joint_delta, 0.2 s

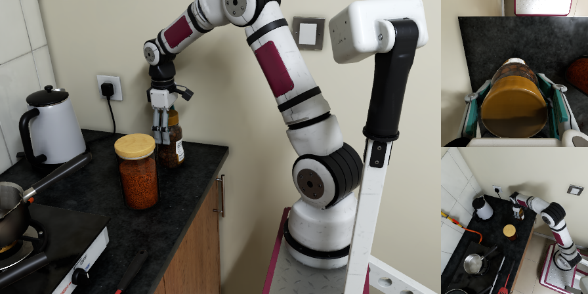R joints 31 29 5 95 -4 56 -25, 773 -253 108, -1 -1 -100, 0 100 -1, 78. Torso joints 358. Camera 296 793 685, 25 -84 -48, -96 -28 -2

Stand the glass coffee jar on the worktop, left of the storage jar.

R499503500502500495501483
